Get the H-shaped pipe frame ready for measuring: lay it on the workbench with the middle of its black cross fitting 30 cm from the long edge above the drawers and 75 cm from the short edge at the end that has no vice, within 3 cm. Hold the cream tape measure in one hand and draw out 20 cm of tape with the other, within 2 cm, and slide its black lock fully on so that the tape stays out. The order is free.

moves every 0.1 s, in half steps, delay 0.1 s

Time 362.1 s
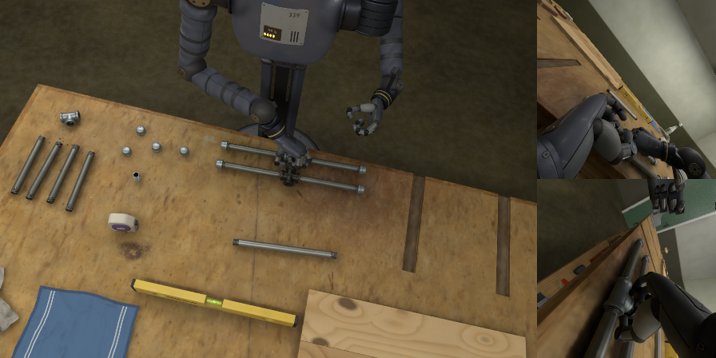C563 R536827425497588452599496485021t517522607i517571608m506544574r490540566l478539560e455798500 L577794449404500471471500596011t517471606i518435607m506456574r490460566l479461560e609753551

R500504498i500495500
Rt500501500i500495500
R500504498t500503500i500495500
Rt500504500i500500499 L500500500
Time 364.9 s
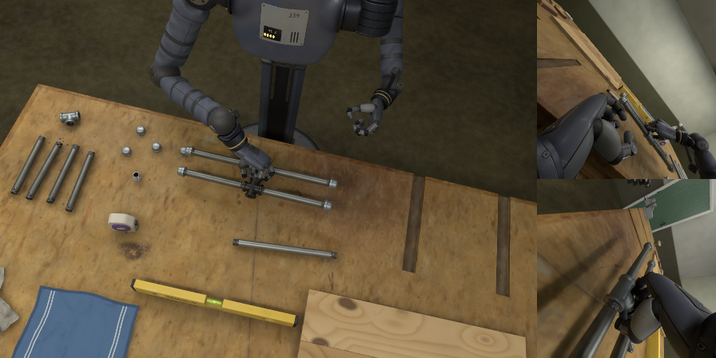C563 R504812403498588452599495487006t521531607i518560608m507545563r490542556l478542551e432789486 L577794448404500471471499596011t517471606i518435607m506456574r490460566l479461560e609753551

R429496455
R432504458
R445522468
R461540477
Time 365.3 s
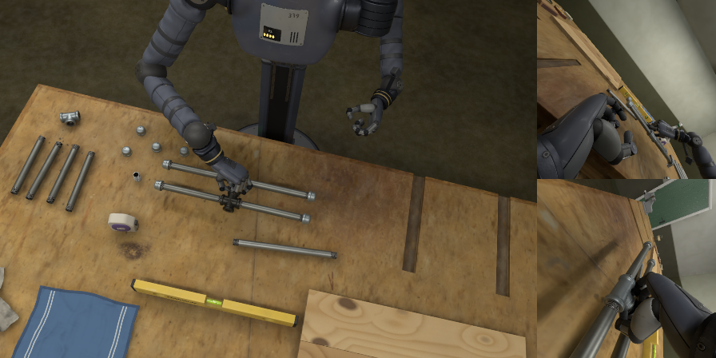C563 R490814394498588452599495487006t521531607i518561608m507545563r490543556l478542551e426785484 L577794448404500471471499596011t517471606i518435607m506456574r490460566l479461560e609753551

R481544491
R494536501
R501524506
R501514506
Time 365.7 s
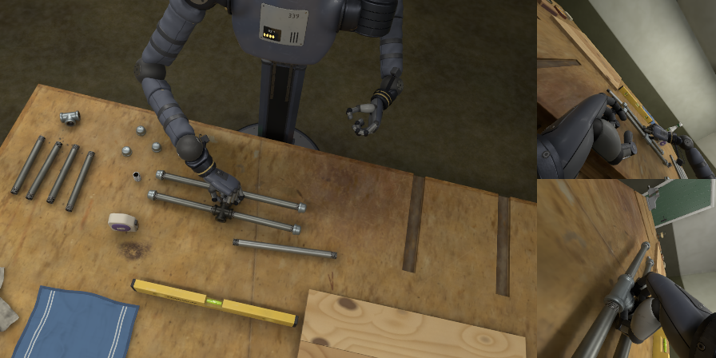C563 R486826392498588452599496487006t520532607i518561609m507545563r490543556l478542551e426785485 L577794448404500471471499596011t517471606i518435607m506456574r490460566l479461560e609753551

R501508504500498500500
R502506502
R502502502
R501502504
